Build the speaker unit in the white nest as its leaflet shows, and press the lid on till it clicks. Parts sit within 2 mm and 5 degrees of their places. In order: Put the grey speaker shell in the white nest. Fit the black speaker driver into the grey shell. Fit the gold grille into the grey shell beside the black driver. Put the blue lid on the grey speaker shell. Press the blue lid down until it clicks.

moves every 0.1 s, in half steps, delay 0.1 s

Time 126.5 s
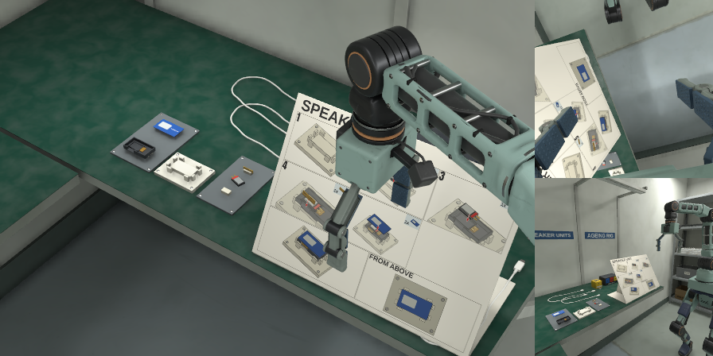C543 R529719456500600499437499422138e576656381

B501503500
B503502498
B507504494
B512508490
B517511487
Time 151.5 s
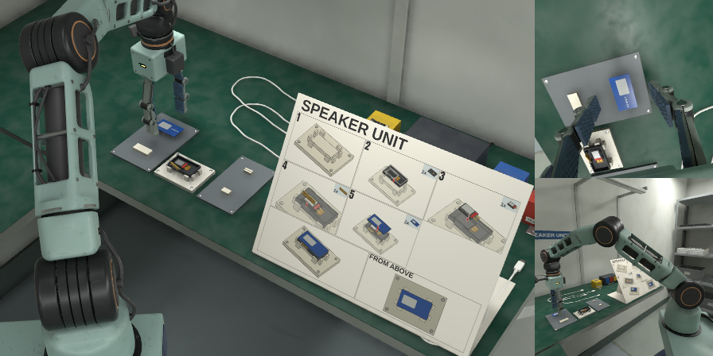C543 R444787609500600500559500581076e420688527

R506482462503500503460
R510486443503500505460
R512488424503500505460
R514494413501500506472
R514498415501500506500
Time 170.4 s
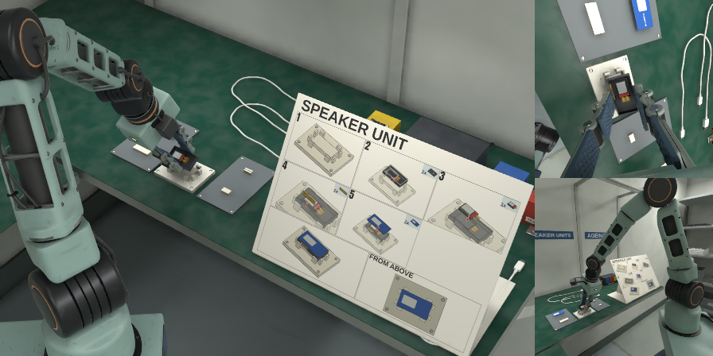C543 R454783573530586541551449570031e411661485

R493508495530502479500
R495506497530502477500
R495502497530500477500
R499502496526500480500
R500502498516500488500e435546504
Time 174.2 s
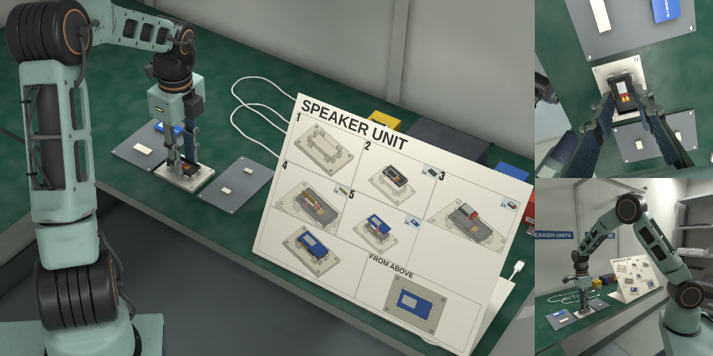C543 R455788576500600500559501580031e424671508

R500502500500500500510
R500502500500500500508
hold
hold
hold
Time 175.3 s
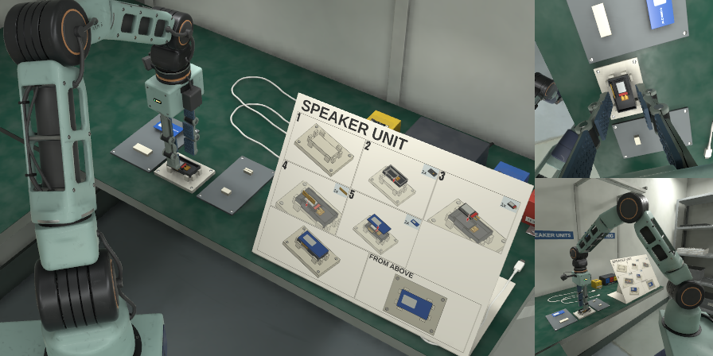C543 R454783579499600500559500580039e423670507

R479486570500500500537
R475496581
R474502586
R476508577
R480514566
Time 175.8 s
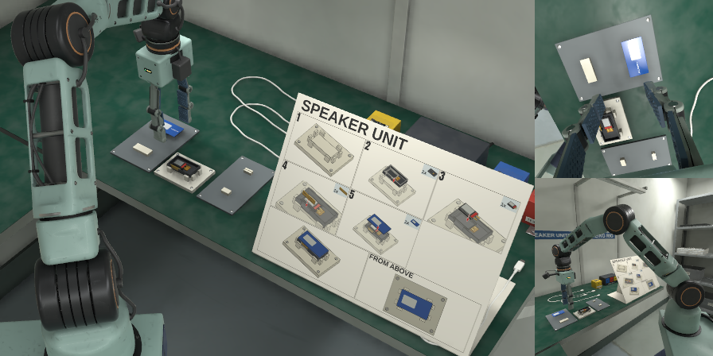C543 R448782600499600499559501581076e422682521

R483518551502500500500
R488520537
R494518520
R498514509
R499508504
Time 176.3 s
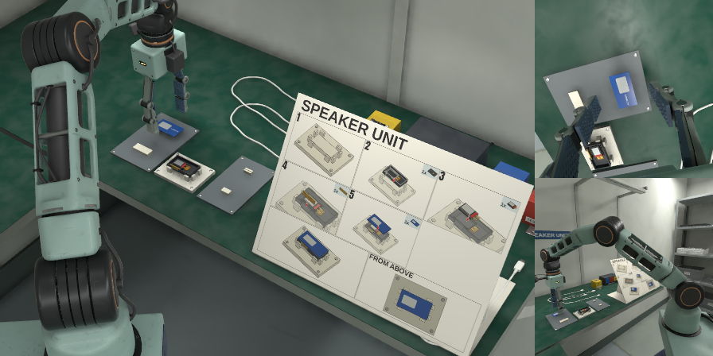C543 R445787609500600499559501581076e421689528

hold
hold
hold
R500508498500500500470
R500514498
R500516498
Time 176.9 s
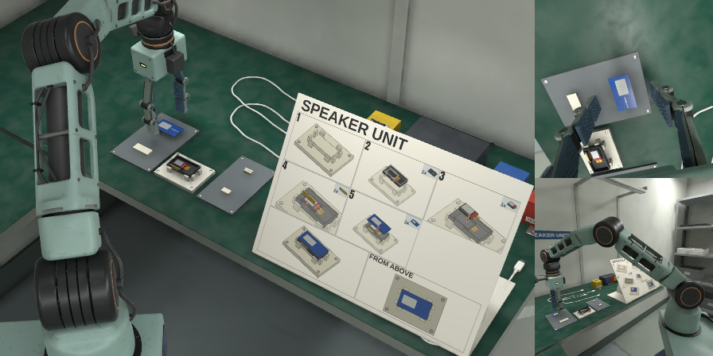C543 R445788609500600500559501580069e421690528

R500514498
R500510500
hold
R500502500
R500500500500500500481
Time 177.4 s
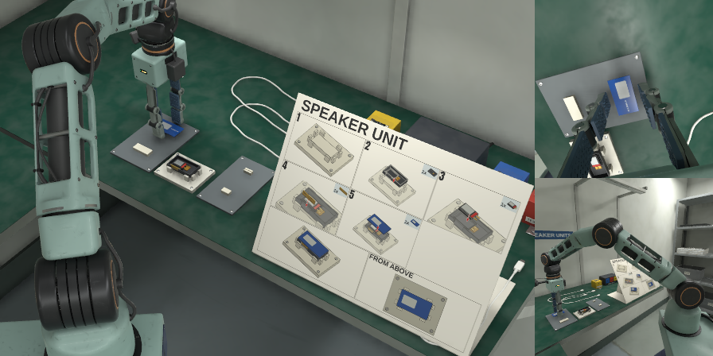C543 R445791608500600500559501581046e421690529

hold
R500500500
hold
hold
hold
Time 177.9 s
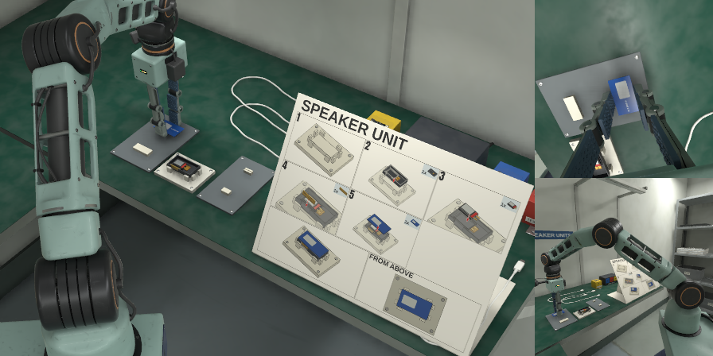C543 R445791608500600500559501581031e421690529

hold
R500496500
R500488498
R502476491
R507468478
R515468456
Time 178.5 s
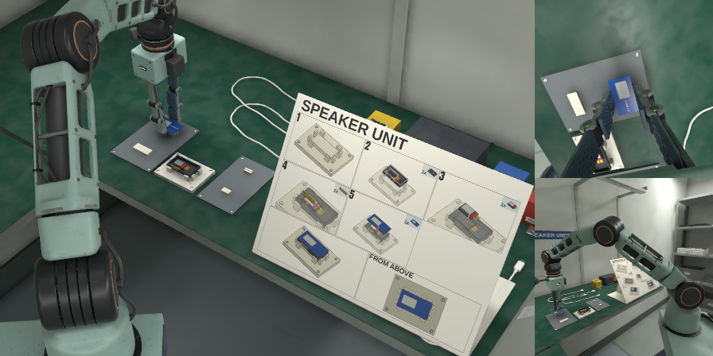C543 R445786606500600500559500581031e421687526

R520472434
R524482421
R524490415
R524500423
R522506432
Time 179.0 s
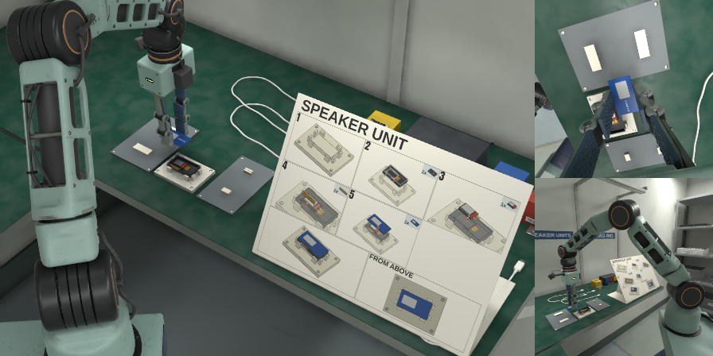C543 R452782586500600501559500580031e422673511

R517512445
R511514459
R507514476
R504512489
hold
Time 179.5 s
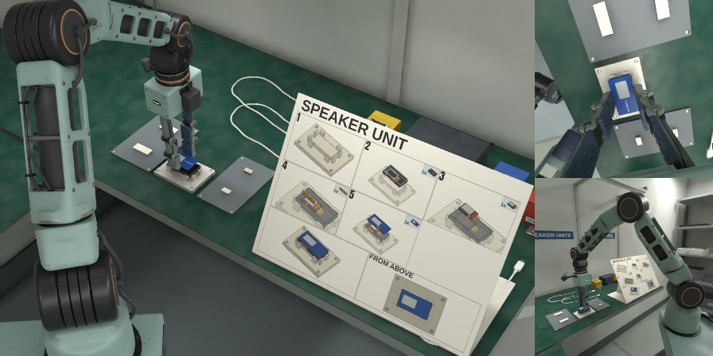C543 R455785576500600500559500580031e424670507

R500502500
R500500500
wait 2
R500502500
R502506502
R502506502
R500504500
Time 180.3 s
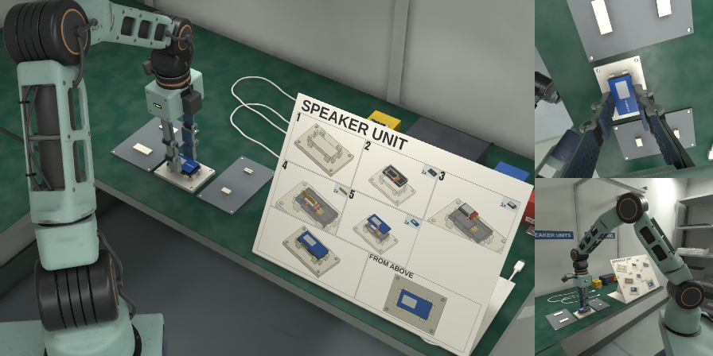C543 R455786576500600500559500580031e424670507

hold
R500502500
R500502500
R500502500500500500510
R500500500500500500508
hold
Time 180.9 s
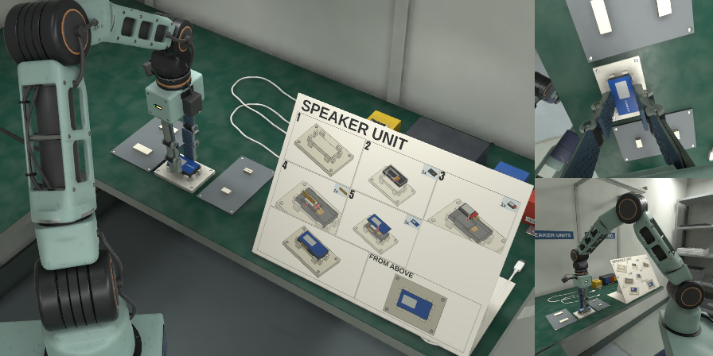C543 R455787576500600500559500580038e424670507

R500500500
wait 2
R500494500
R500488500500500500461
R500490500
R500496500
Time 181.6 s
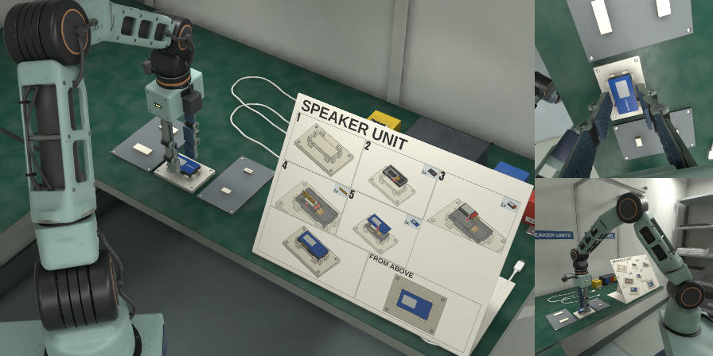C543 R455785576500600500559500580036e424670507

hold
hold
hold
hold
R500506500
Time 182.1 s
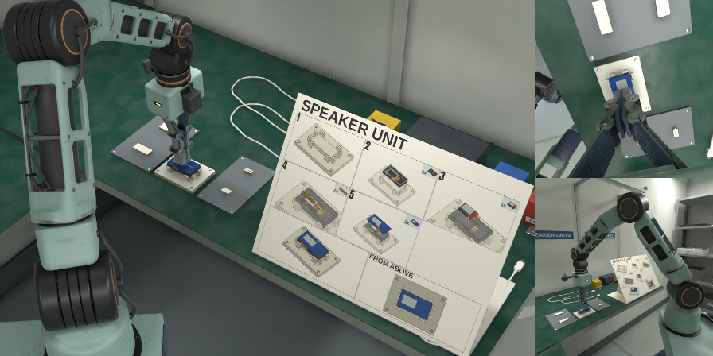C543 R455785576500600500559500580000e424670507

R500512500
R500514500
R500512500
R500516500
R500522500
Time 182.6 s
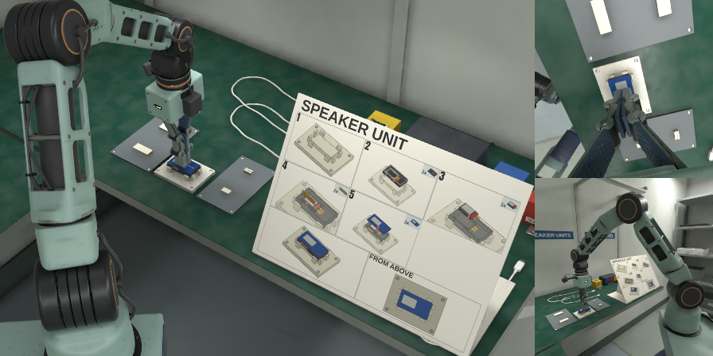C543 R455787576500600500559500580000e424670508

R500526500
R498530500
hold
hold
R500510500
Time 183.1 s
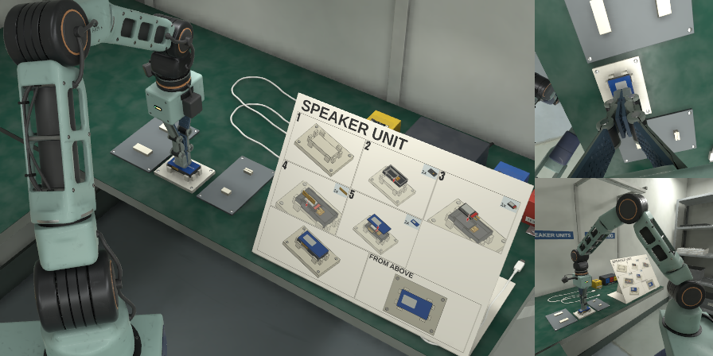C543 R455787576500600500560500580000e424671508

R500492500498500500540
R500462500500500500540
R500434500500500500540
R502418498500500500540
R500416500500500502540
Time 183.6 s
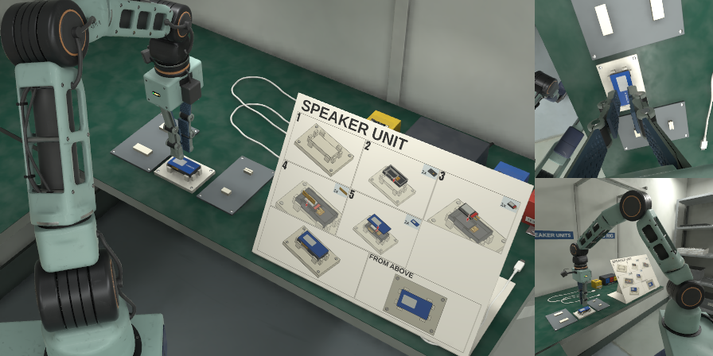C543 R455773576500600500559500580036e424667502

R500432498500500500531
R502454500
R500478502
hold
R500502500
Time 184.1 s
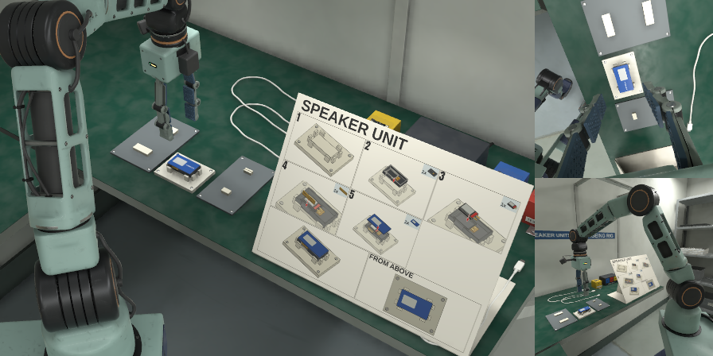C543 R455764576500600500559500580060e424665498

hold
hold
hold
hold
hold
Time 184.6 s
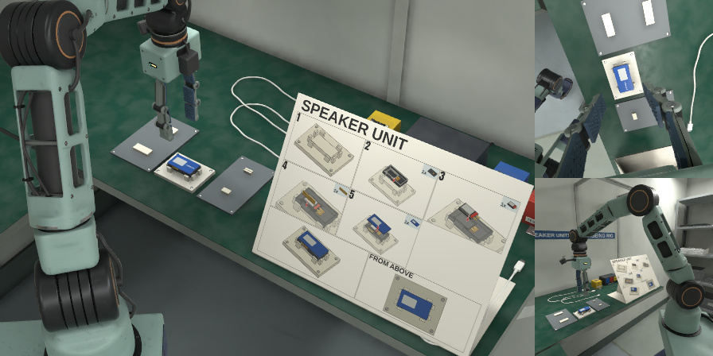C543 R455764576500600500559500580060e424665498

hold
hold
hold
hold
hold
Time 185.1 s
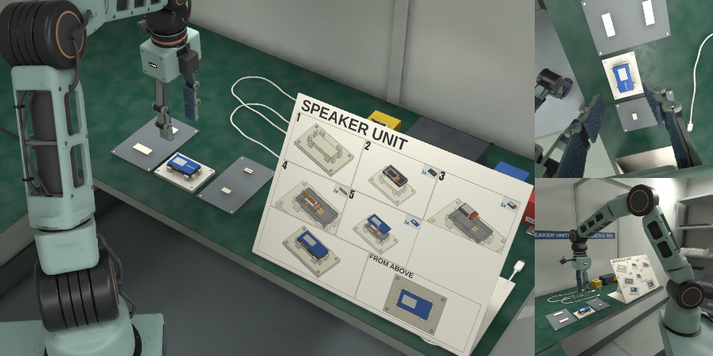C543 R455764576500600500559500580060e424665498

done
